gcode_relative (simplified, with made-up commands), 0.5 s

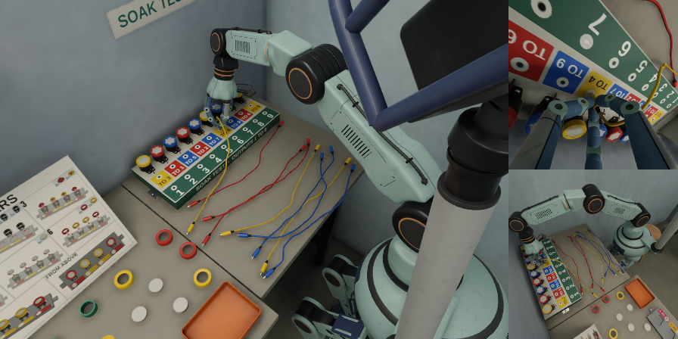R 621 -58 66, -4 31 -95, -8 95 31, 4, tips 0 -6 145, 9 8 146, -10 7 147. Base. Camera -1 489 781, 43 -49 -76, -77 -64 -3

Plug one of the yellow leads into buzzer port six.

G91 G1 X0.2 Y-0.2 Z-5.3 A0.0 B0.0 C0.0 S28.9
